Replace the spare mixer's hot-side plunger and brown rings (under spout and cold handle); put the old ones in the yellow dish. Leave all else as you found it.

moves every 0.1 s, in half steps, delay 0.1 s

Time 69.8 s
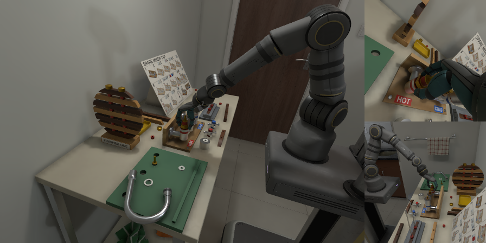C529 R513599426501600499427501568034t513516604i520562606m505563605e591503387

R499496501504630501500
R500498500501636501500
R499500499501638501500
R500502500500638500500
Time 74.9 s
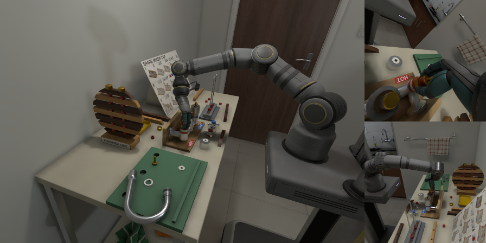C529 R512599426499600501524501403022t513522604i520556605m505556605e580535441

hold
hold
hold
Rt501514496i499492498m500495498
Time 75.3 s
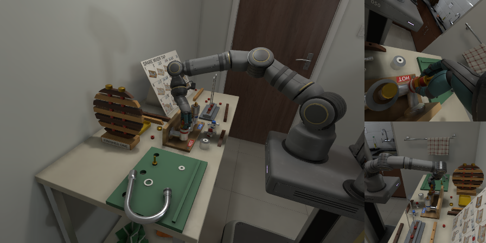C529 R512599426500600501532501405022t513521604i520556605m505556605e577537440

R503500500499498499500t500501500i500499500m500499500
Rt500499500i500501500m500501500
R501500501500508500500t500499500i500502500m500502500
R501500501500546500500t500499500i500503500m500502500
R501500501500586500500t500498500i500503500m500503500
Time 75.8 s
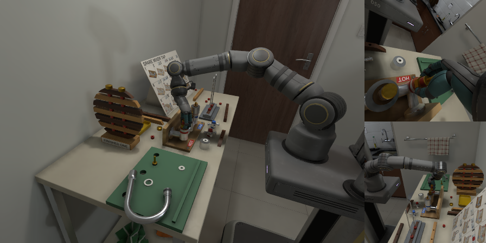C529 R512599426500600500530500405027t512519604i521558605m505558605e577537440

R501498501500618500500t501496500i500504500m500505500
R501498501499632501500m500504500
R501498501499638501500
R501498501499638501500t500499500i499501500
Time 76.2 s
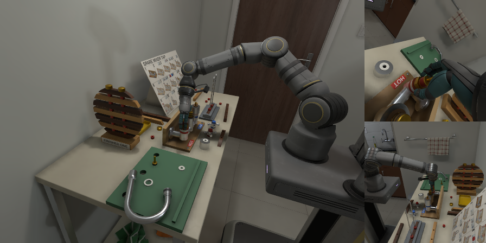C529 R512599426500600501469501405035t513515604i521562605m505562605e589527443

R501498501499640501500t500501500
R501500501500638500500
R501502501500630500500
R500502503500622500500
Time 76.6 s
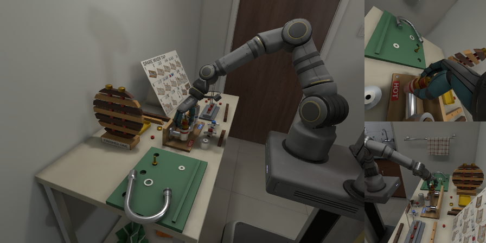C529 R513599426501600501411501455035t513516604i520563605m505563605e600512435

R500498503500606503500
R497494503500584503500
R499492501500566503500e482478402
R499494501501556501500e481488412
